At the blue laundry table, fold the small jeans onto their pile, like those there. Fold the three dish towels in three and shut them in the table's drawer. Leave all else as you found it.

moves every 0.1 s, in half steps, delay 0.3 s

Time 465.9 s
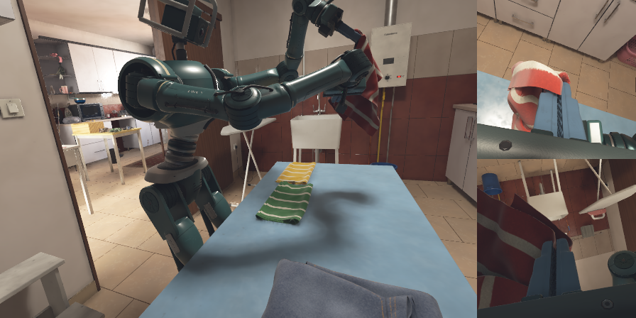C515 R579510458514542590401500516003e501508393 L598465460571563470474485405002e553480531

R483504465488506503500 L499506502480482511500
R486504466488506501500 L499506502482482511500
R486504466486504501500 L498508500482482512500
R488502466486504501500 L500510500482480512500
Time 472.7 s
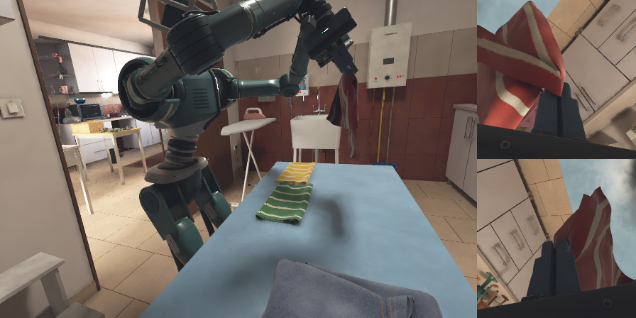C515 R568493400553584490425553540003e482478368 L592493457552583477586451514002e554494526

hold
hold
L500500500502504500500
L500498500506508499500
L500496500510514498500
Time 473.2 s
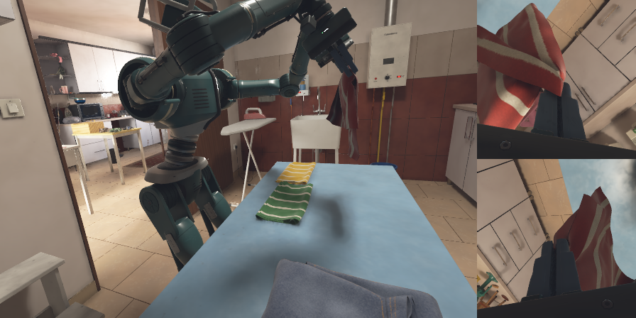C515 R568493400553584490425553540003e482478368 L592493457552583477586451514002e554494526

L500496498512518497500
L500498498513522495500e499488506
L500496498517526494500
L500496498517528494500
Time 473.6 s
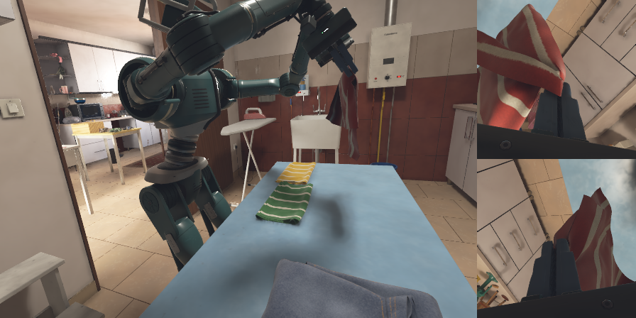C515 R568493400553584490425553540003e482478368 L592492457551583478586448503002e554492526

L498496499517528496500
L500496498517528496500
L500496498517528494500e499480506
L500498500517526494500e498472519
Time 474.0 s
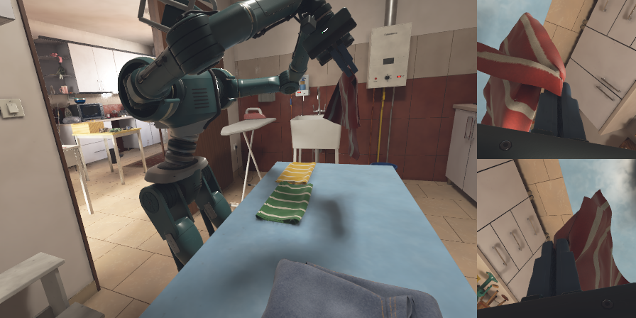C515 R568493400553584490425553540003e482478368 L592492456550584478581446479002e554490527

L500496500517526494500
L500496500517528494500
L500498498517528494500
L500498498517528496500
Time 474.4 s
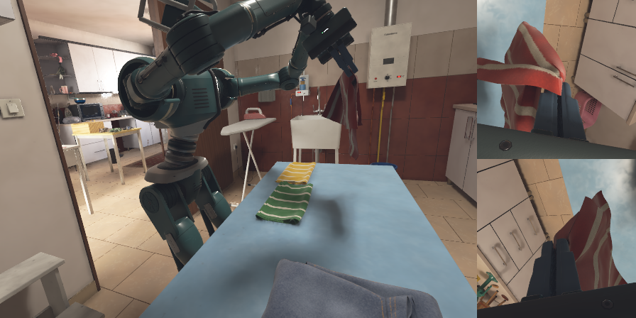C515 R568493400554584490425553540003e482477368 L592491456550584479572446456002e554485529

L498498499517528496500
L498498500517526494500
L500500500517526494500
L500500498517528494500
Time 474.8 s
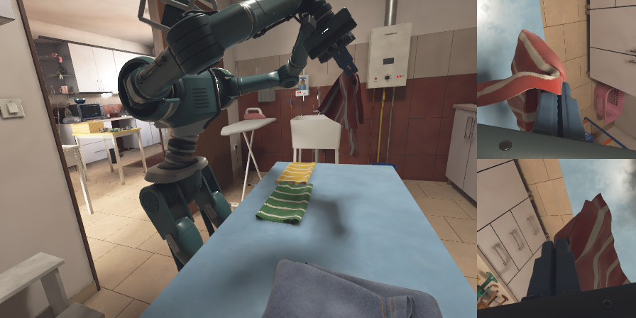C515 R568493400553584490425553540003e482478368 L592490455549585479558451435002e554483528

L500500498515528494500
L500500498515528494500
L500500498517528496500
L500500498517528496500e498488500
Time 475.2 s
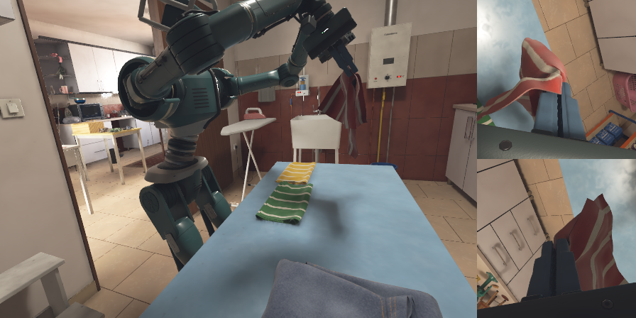C515 R568493400553584490425553540003e482478368 L591490455549585479540457419002e554482528

L500498498515528494500
L500498500515528494500
L500500500515528494500
L500500498515528494500
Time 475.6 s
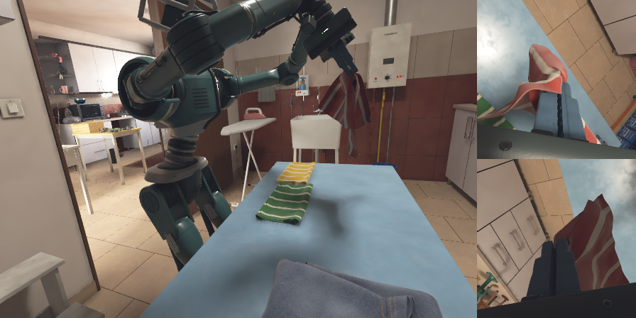C515 R568493400553584490425553540003e482478368 L591490455548585480520467408002e553480529

L500500498517528494500
L498500499517528494500
L500500500515528494500
L500500500515528494500
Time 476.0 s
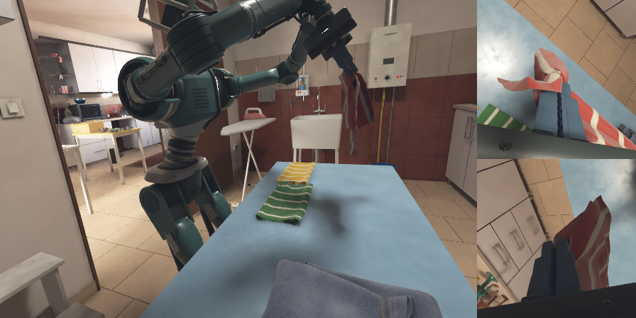C515 R568493400554584490425553540003e482478368 L591490454547586479498478403002e553480529

L500500500517526496500
L500498500517526494500
L500498500517528494500
L500500502517528494500
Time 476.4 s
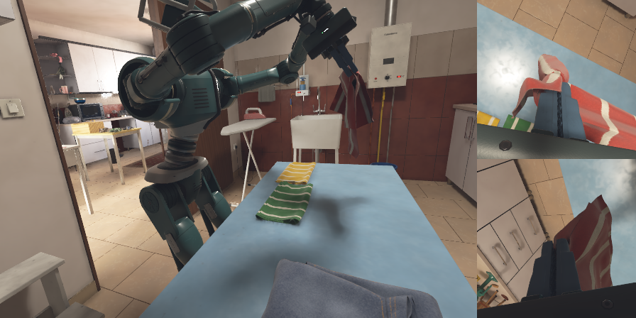C515 R568493401554584490425553540003e482478368 L591490454547586480477490403002e553479529

L502502501517528496500e497488505
L502500501517528494500
L501498504515528494500
L501500504515528494500
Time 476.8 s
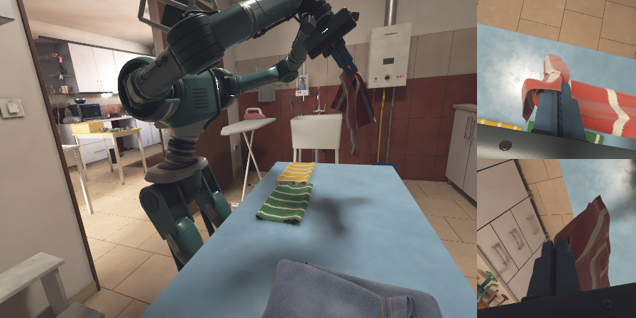C515 R568493401554584490425553540003e482478368 L591490453546586480456503410002e553477529

L503502503517528494500
L503502503517526494500
L501500506517526494500
L501500506517528494500
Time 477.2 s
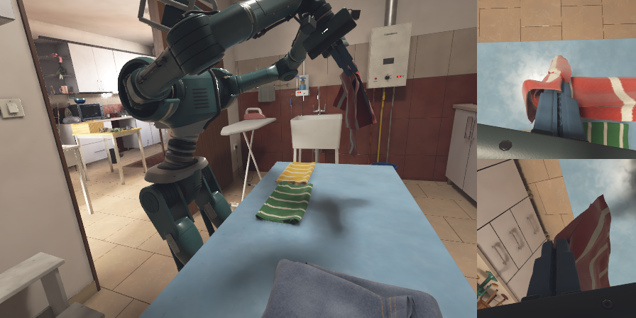C515 R568493401554584491425553539003e482478368 L591490453546586480438515423002e553476529

L503502505517528492500
L503502505517528492500
L504502507517526494500
L504502507517526494500
